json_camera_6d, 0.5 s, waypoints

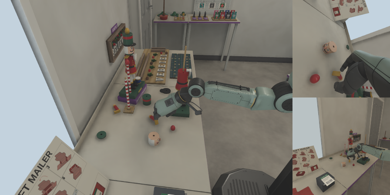R 85 101 969, -10 43 90, -95 23 -22, 25, tips 19 26 149, 20 87 150, 8 53 89, -13 49 80. Base. Camera 739, -3 -79 -61
{"arm": {"position": [0.085, 0.101, 0.969], "rotation": [0.298, 0.873, -0.387, -0.949, 0.229, -0.215], "gripper": 0.025, "thumb": [0.019, 0.026, 0.149], "index": [0.020, 0.087, 0.150], "middle": [0.008, 0.053, 0.089], "ring": [-0.013, 0.049, 0.080]}, "base": [0.000, 0.000, 0.000]}

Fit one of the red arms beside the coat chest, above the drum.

{"arm": {"position": [0.062, 0.100, 0.976], "rotation": [0.505, 0.771, -0.387, -0.844, 0.346, -0.410], "gripper": 0.020, "thumb": [0.020, 0.029, 0.148], "index": [0.020, 0.082, 0.150], "middle": [0.008, 0.053, 0.090], "ring": [-0.013, 0.049, 0.080]}, "base": [0.000, 0.000, 0.000]}
